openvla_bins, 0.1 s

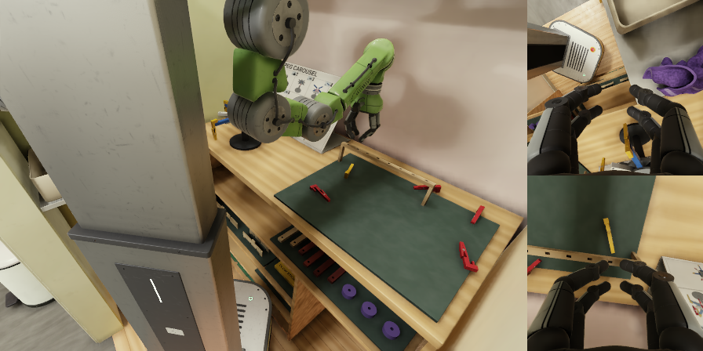R 331 -142 889, 0 80 60, -76 -39 52, 15, tips 18 -16 147, 18 15 146, -18 15 147, -18 -15 146. L -321 -173 906, 5 79 61, -26 -58 77, 39, tips 18 27 147, 18 -27 146, -18 -27 147, -18 27 146. Base. Camera 558, 0 -80 -60

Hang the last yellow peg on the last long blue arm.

126 132 124 128 101 108 40 128 128 128 128 128 128 128 128 128 128 128 128 128 128 128 128 128 128 79 128 128 128 128 128 128 128 128 128 128 128 128 128 128 128
